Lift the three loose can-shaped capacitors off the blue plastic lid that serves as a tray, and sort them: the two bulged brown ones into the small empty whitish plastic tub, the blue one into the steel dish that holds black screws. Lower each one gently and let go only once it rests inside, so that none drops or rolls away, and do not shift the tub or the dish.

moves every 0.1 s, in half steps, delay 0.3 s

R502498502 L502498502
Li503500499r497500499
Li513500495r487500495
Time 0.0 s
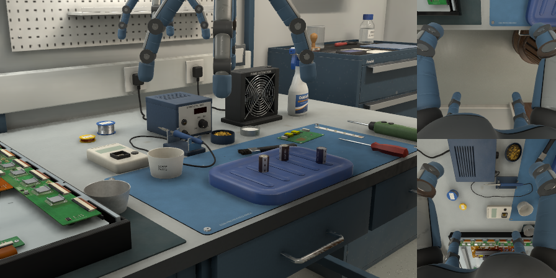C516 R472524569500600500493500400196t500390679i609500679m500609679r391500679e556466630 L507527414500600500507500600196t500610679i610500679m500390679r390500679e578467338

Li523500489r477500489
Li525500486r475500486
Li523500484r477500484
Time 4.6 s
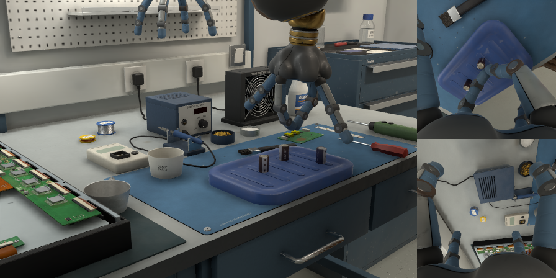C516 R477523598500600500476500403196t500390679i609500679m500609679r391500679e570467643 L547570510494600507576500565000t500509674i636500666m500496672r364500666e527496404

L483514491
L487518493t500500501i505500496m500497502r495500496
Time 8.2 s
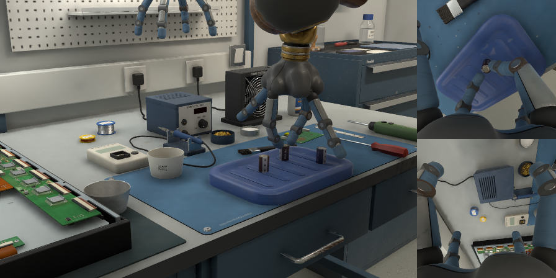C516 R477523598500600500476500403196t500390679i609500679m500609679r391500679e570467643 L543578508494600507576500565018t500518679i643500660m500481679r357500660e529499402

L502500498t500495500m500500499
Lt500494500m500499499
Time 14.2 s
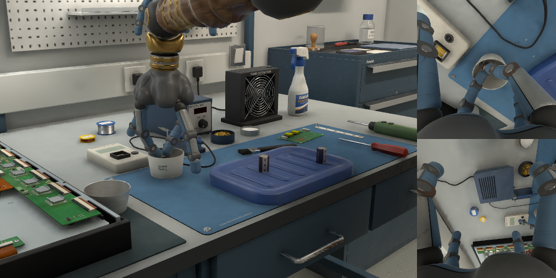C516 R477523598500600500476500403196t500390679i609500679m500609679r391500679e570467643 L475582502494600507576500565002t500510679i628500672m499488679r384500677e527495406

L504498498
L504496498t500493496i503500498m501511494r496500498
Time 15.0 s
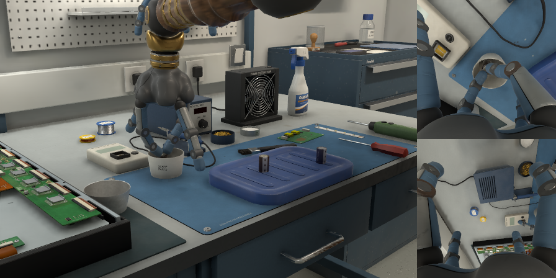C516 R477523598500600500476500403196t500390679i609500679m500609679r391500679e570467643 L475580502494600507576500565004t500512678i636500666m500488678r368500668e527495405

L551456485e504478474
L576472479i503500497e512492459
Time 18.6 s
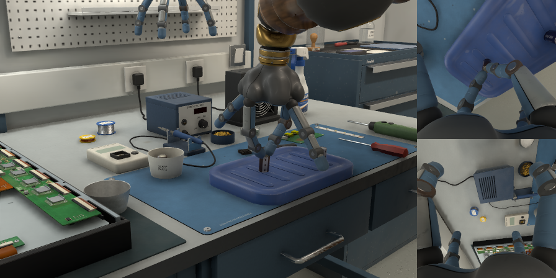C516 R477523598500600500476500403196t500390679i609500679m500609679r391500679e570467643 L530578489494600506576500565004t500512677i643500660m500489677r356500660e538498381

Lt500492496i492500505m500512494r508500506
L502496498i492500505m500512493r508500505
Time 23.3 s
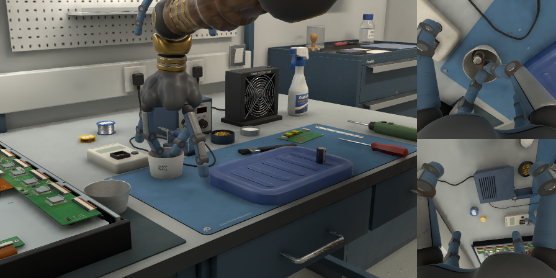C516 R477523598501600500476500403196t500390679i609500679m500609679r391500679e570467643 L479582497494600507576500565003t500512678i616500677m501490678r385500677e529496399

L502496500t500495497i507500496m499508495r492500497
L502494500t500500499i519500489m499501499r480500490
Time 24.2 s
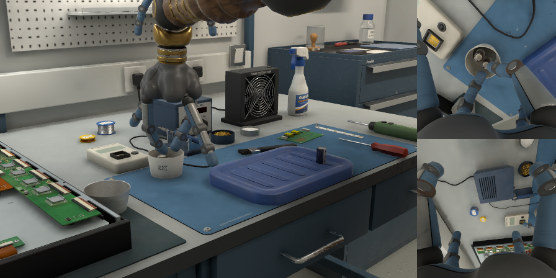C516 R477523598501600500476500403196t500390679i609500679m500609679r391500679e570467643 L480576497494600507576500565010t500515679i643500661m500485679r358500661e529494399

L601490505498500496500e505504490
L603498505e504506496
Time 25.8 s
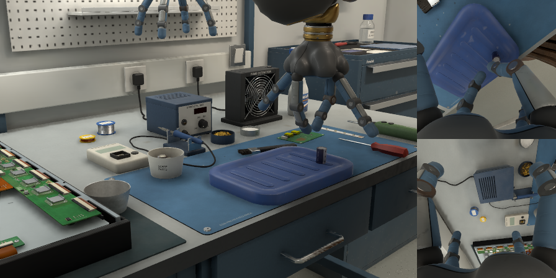C516 R477523598501600500476500403196t500390679i609500679m500609679r391500679e570467643 L558568503499600501576500565011t500515679i646500658m500485679r355500659e528497403

hold
hold
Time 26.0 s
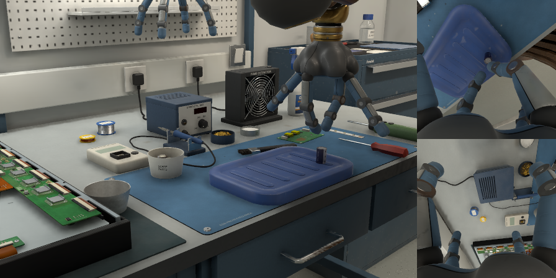C516 R477523598500600500476500403196t500390679i609500679m500609679r391500679e570467643 L562568503499600500576501565011t500515679i646500658m500485679r355500659e528498405

L502512498t500502500m500497500
L502526500t500504500m500496500
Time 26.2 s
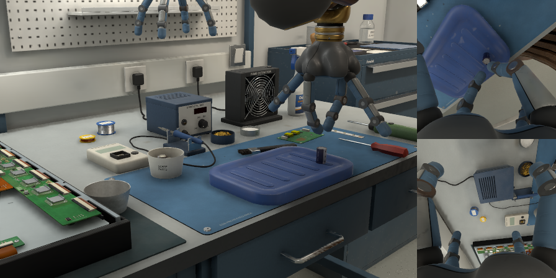C516 R477523598500600500476500403196t500390679i609500679m500609679r391500679e570467643 L563569503499600500576500565011t500515679i646500658m500485679r355500659e528499406

L502534500
L500534498
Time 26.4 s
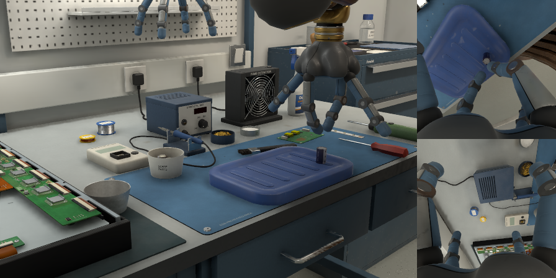C516 R477523598500600500476500403196t500390679i609500679m500609679r391500679e570467643 L562569503500600500576500565011t500515679i646500658m500485679r355500659e528499406

L502526498
L502516498
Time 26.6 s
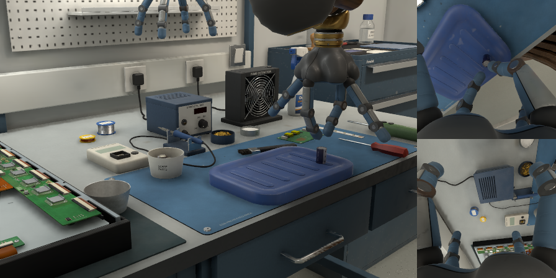C516 R477523598500600500476500403196t500390679i609500679m500609679r391500679e570467643 L563573503500600500576500565016t500518679i646500658m500483679r355500659e528500406

L502506498
hold
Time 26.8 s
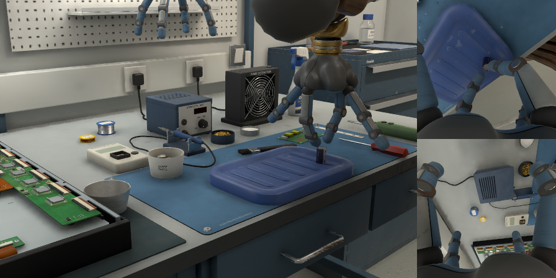C516 R477523598500600500476500403196t500390679i609500679m500609679r391500679e570467643 L562576503500600500576500565018t500519679i646500658m500481679r355500659e529503405

hold
hold
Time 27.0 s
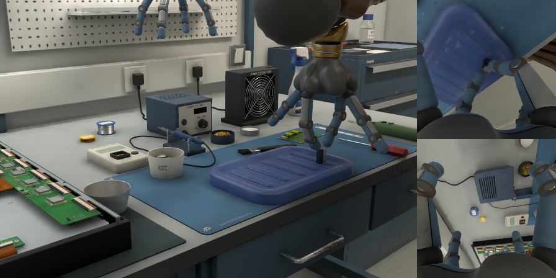C516 R477523598500600500476500403196t500390679i609500679m500609679r391500679e570467643 L562578503500600500576500565019t500519679i646500658m500481679r355500659e530504405

hold
L502500496
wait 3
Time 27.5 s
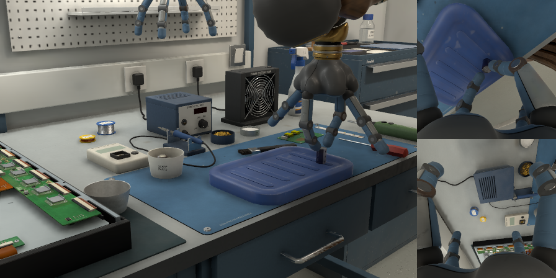C516 R477523598500600500476500403196t500390679i609500679m500609679r391500679e570467643 L562578503500600500576500565019t500519679i646500658m500481679r355500659e530504405

Lt500495500m500505500
hold
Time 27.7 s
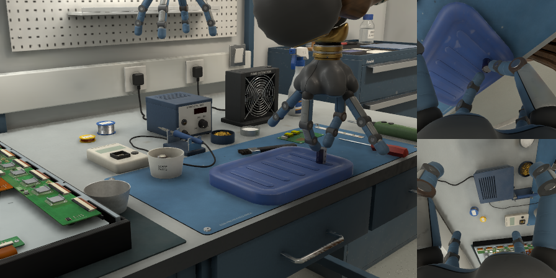C516 R477523598500600500476500403196t500390679i609500679m500609679r391500679e570467643 L562578503500600500576500565019t500519679i646500658m500481679r355500659e530504405

Lt500495500m500506500
Lt500499500m500506500
Lt500497498i499500501m500505497r499500499
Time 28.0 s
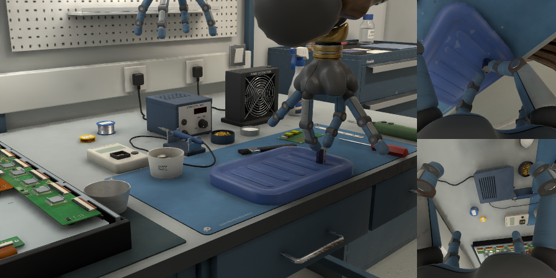C516 R477523598500600500476500403196t500390679i609500679m500609679r391500679e570467643 L562578503500600500576500565015t500517679i646500658m500483679r355500659e530504405

Lt500492496i496500503m500511494r502500502
Lt500491496i493500506m500511493r506500505
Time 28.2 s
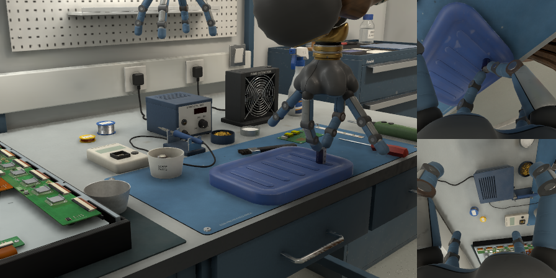C516 R477523598500600500476500403196t500390679i609500679m500609679r391500679e570467643 L562578503500600500576500565010t500515679i646500658m500485680r355500659e530504405

Li492500506m500509495r508500506
Lt500492496i492500506m500511494r508500506
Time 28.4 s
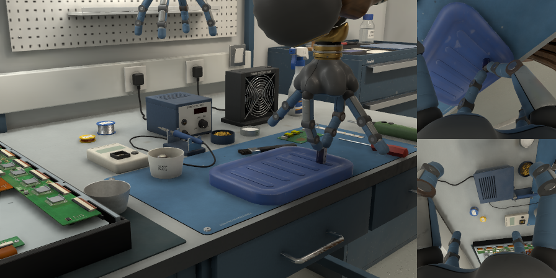C516 R477523598500600500476500403196t500390679i609500679m500609679r391500679e570467643 L562578503500600500576500565005t500514678i646500658m500489678r356500659e530504405

Lt500491495i492500506m500512493r506500504
L500500498i492500505r502500502
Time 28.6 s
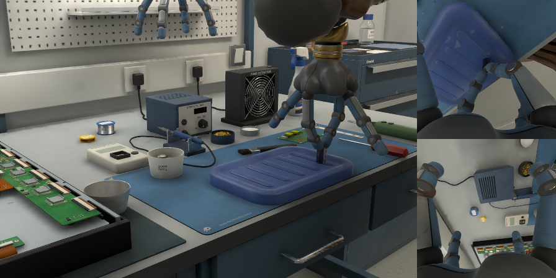C516 R477523598500600500476500403196t500390679i609500679m500609679r391500679e570467643 L562578503500600500576500565003t500512678i641500662m500489678r360500663e530504405

L500494498i492500505e496490498
L502484498i492500505r499500499
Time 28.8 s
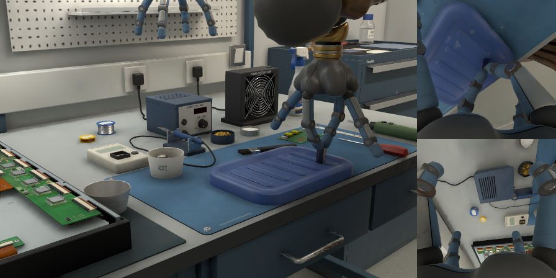C516 R477523598500600500476500403196t500390679i609500679m500609679r391500679e570467643 L562578503500600500576500565003t500512678i636500665m500489678r368500669e530504405

L500466496i492500505
L491448493i491500505r502500501
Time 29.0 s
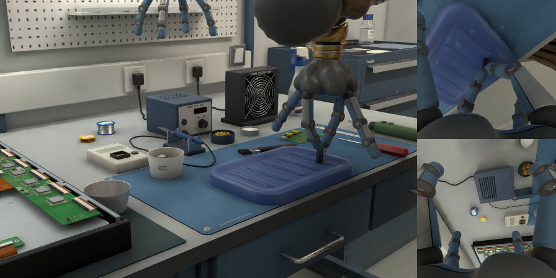C516 R477523598500600500476500403196t500390679i609500679m500609679r391500679e570467643 L562578503500600500576500565003t500512678i631500669m501489678r371500671e530504405

L468450483i492500504r504500502
L435464470r505500503e507464447
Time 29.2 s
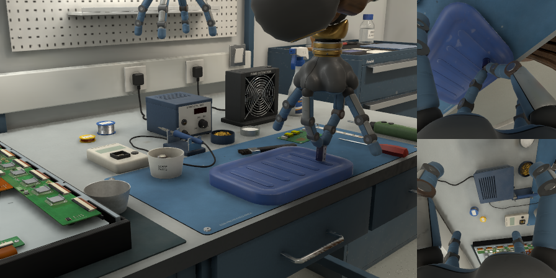C516 R477523598501600500476500403196t500390679i609500679m500609679r391500679e570467643 L562575503500600500576500565003t500512678i627500671m501489678r371500671e529502405

L412480458i495500502r505500503e514464434
L406492454r505500503e518472436
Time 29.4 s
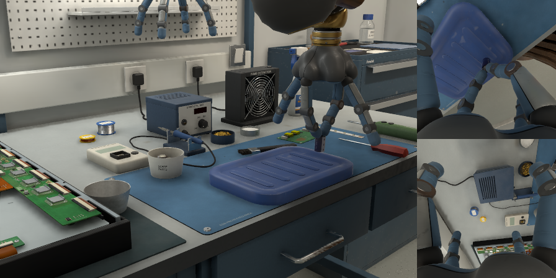C516 R477523598500600500476500403196t500390679i609500679m500609679r391500679e570467643 L560569502500600500576500564003t500512678i622500674m501489678r372500671e529500404

L406498454e521482442
L406500456e520484450
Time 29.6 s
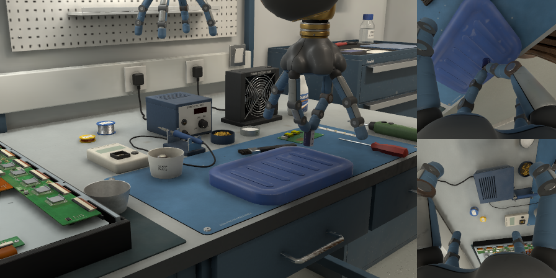C516 R477523598500600500476500403196t500390679i609500679m500609679r391500679e570467643 L552566498500600500576500564003t500512678i619500676m501489678r375500673e529496399

L408500456e517484460
L408498454e515486467
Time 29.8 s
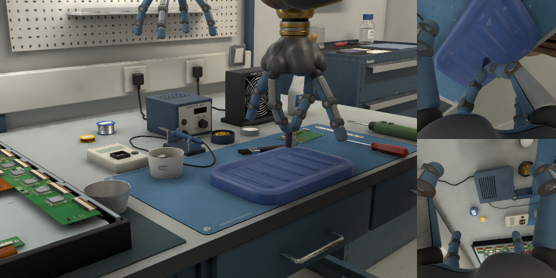C516 R477523598500600500476500403196t500390679i609500679m500609679r391500679e570468643 L541566493500600500576500564003t500512678i616500677m501489678r377500675e531493391

L406498454e512486475
L406498454e510488479
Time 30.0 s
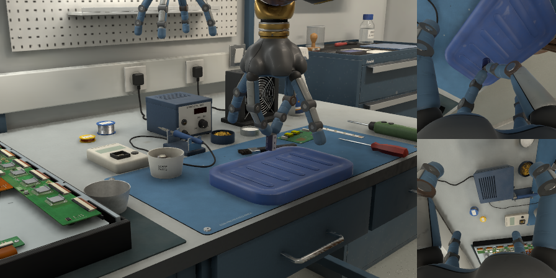C516 R477523598500600500476500403196t500390679i609500679m500609679r391500679e570467643 L530566489500600500576500564003t500512678i616500677m501489678r379500675e534491386

L406498454e507490485
L406500456e503492492
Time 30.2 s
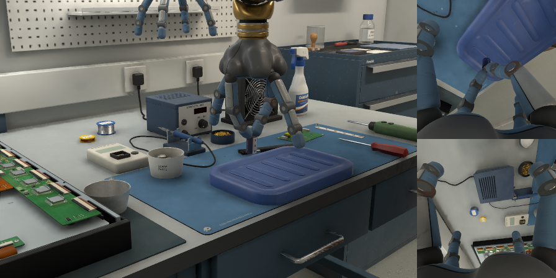C516 R477523598500600500476500403196t500390679i609500679m500609679r391500679e570467643 L520566484500600500576500564003t500512678i616500677m501489678r379500675e536489382

L406500456e500494498
L406498454e498496502
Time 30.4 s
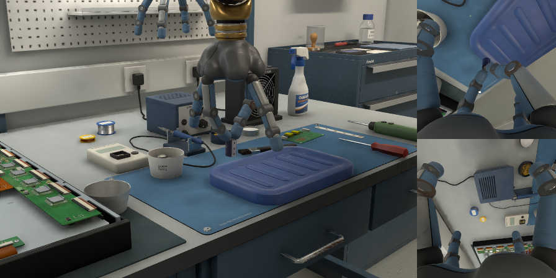C516 R477523598500600500476500403196t500390679i609500679m500609679r391500679e570467643 L509566479501600500576500565003t500512678i616500677m501489678r379500675e537487379

L408498454e496494504
L408498456e491492513
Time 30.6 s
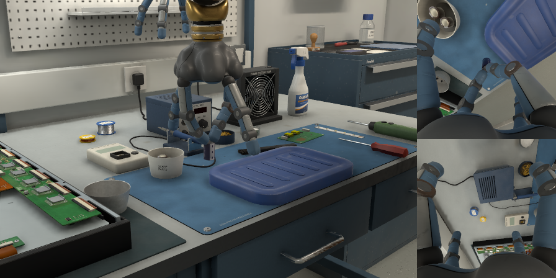C516 R477523598500600500476500403196t500390679i609500679m500609679r391500679e570467643 L498566474501600500576499564003t500512678i616500677m501489678r379500675e537486378

L406498456e488496519
L406502456e486498523
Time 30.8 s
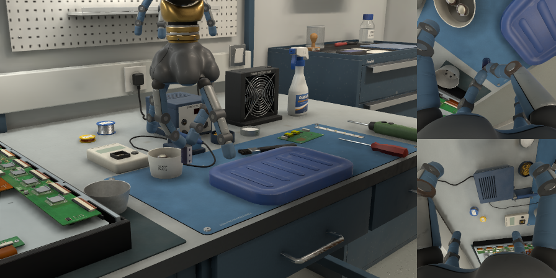C516 R477523598500600500476500403196t500390679i609500679m500609679r391500679e570467643 L487566469501600500576499565003t500512678i616500677m501489678r379500675e537486377

L414506460
L427510464
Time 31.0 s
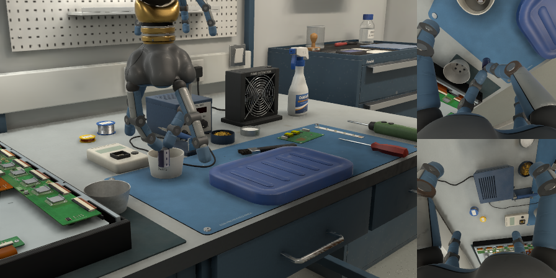C516 R477523598500600500476500403196t500390679i609500679m500609679r391500679e570467643 L477566464501600500576499565003t500512678i616500677m501489678r379500675e537485378

L443512473
L460508481
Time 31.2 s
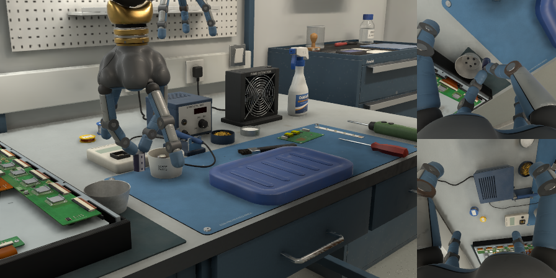C516 R477523598500600500476500403196t500390679i609500679m500609679r391500679e570468643 L466567459501600500576499565003t500512678i616500677m501489678r379500675e535484380

L479502490
L494500497
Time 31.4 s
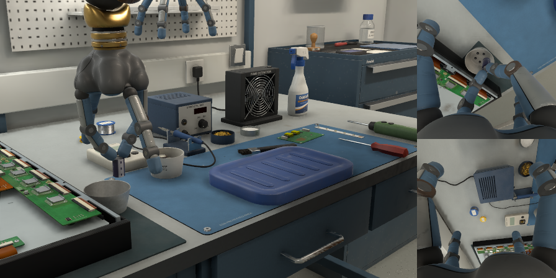C516 R477523598500600500476500403196t500390679i609500679m500609679r391500679e570467643 L458568455501600500576499565003t500512678i616500677m501489678r379500675e534485383

hold
hold
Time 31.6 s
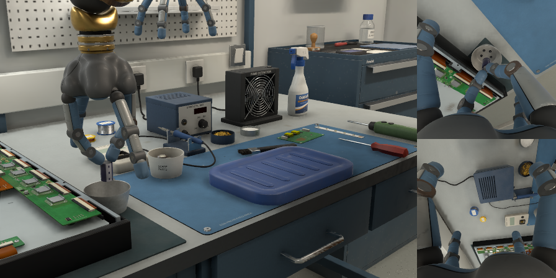C516 R477523598500600500476500403196t500390679i609500679m500609679r391500679e570467643 L454569453501600500576499565003t500512678i616500677m501489678r379500675e533486385

hold
hold
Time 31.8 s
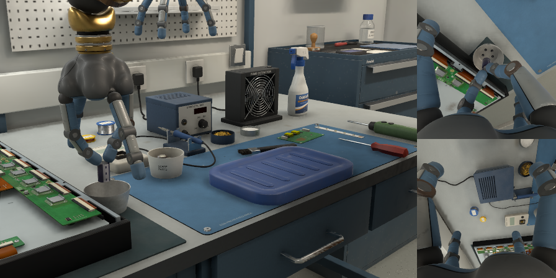C516 R477523598500600500476500403196t500390679i609500679m500609679r391500679e570467643 L454569453500600500576500565003t500512678i616500677m501489678r379500675e533486385

L506508497e497498506
L508518495e499508506
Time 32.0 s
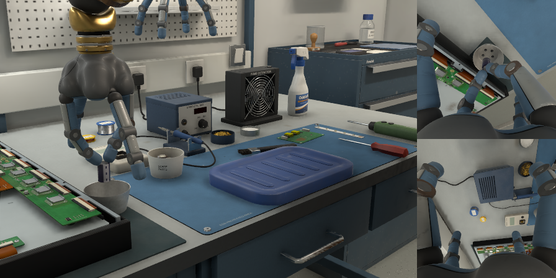C516 R477523598500600500476500403196t500390679i609500679m500609679r391500679e570467643 L454569453500600500576500565003t500512678i616500677m501489678r379500675e533486385

L508526495e501518506
L506534495
